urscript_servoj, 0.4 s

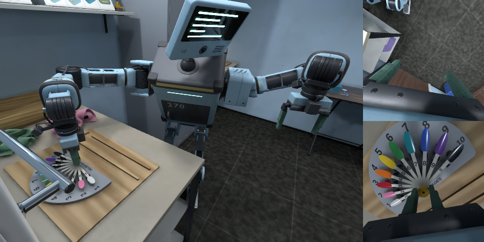R joints 135 53 -98 93 96 -90 -90, 564 -332 66, -1 0 -100, -78 -63 0, 27. L joints 35 111 22 112 118 -100 29, 392 436 231, 0 0 -100, 0 100 0, 110. Torso joints 265. Base. Camera 1006 107 548, -86 -12 -50, -17 98 7
servoj([2.3585, 0.9333, -1.7047, 1.6179, 1.6712, -1.5692, -1.5704]) # right
rq_move(193) # right
servoj([0.6117, 1.9368, 0.3852, 1.9606, 2.0580, -1.7505, 0.5090]) # left
rq_move(0) # left
set_torso([0.265])
set_base([0.000, 0.000, 0.0000])

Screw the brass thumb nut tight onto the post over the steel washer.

servoj([2.3958, 0.9324, -1.7446, 1.6213, 1.6905, -1.5553, -0.7086]) # right
rq_move(201) # right
servoj([0.6177, 1.9396, 0.3889, 1.9564, 2.0630, -1.7568, 0.5077]) # left
set_torso([0.262])
set_base([0.000, 0.000, 0.0001])
